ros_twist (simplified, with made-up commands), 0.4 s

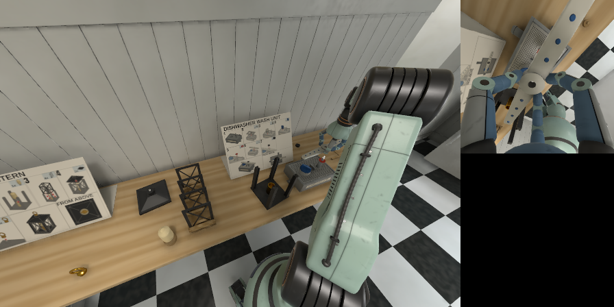R 270 -502 218, 3 -1 -100, -99 11 -3, 39, tips 0 -35 146, 20 12 145, -21 13 145. Base. Camera 42 169 724, 61 -35 -71, -50 -86 0

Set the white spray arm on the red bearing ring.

twist: {linear: {x: -0.012, y: -0.060, z: -0.098}, angular: {x: 0.00, y: -0.01, z: -0.15}}
gripper: {position: 0.024}
thumb: {thumb_x: 0.000, thumb_y: 0.000, thumb_z: 0.000}
index: {index_x: 0.000, index_y: 0.000, index_z: 0.000}
middle: {middle_x: 0.000, middle_y: 0.000, middle_z: 0.000}
cmd_vel: {linear: {x: 0.000, y: 0.000}, angular: {z: 0.000}}
